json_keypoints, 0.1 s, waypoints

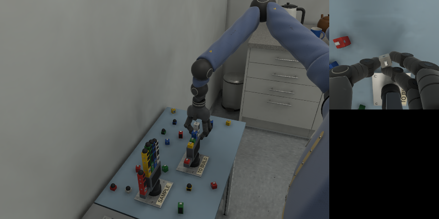R 630 -218 70, 1 0 -100, -100 -8 -1, 6, tips 0 -17 175, 15 19 178, -15 5 176. Base. Camera 176 768 941, 45 -70 -55, -85 -52 -4
{"arm": {"points": [629.0, -217.9, 190.3, 643.3, -217.1, 70.5, 617.1, -219.0, 70.2], "thumb": [0.0, -17.0, 175.0], "index": [15.2, 18.9, 178.2], "middle": [-15.2, 4.6, 175.8]}, "base": [0.0, 0.0, 0.000]}

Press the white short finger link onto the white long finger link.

{"arm": {"points": [629.1, -217.9, 263.6, 640.0, -217.7, 143.7, 620.0, -219.0, 143.5], "thumb": [0.0, 14.6, 157.5], "index": [15.2, -13.2, 162.2], "middle": [-15.2, -13.9, 165.7]}, "base": [-0.4, 0.2, 0.000]}
